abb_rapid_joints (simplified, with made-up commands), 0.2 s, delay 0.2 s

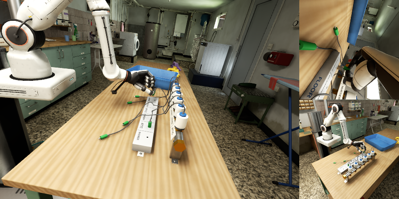R joints -8 37 132 5 -73 -49, 679 116 94, 88 -26 -40, 31 95 5, 0, tips 28 52 155, 26 81 156, 9 64 88, -14 62 79, -31 59 72. Torso joints 501. Base. Camera 538 -714 421, 12 90 -42, 99 -7 12
MoveAbsJ [-8.3,37.2,131.6,5.3,-73.3,-49.5], v10, fine, tool0;
g_MoveTo 0.0;
Set_thumb [27.9,52.4,154.5];
Set_index [25.8,80.6,155.8];
Set_middle [8.9,64.5,88.4];
Set_ring [-14.3,61.7,78.7];
Set_little [-31.5,59.3,71.7];
Set_torso [501.3];
Set_base [0.0,0.0,0.0];

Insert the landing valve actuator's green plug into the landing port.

MoveAbsJ [-9.2,36.9,130.4,5.8,-68.7,-55.3], v30, fine, tool0;
Set_thumb [28.7,60.6,149.7];
Set_index [26.8,74.0,152.4];
Set_middle [8.9,64.4,87.7];
Set_ring [-14.6,61.5,78.5];
Set_little [-30.8,59.4,71.7];
Set_base [0.1,0.0,0.0];
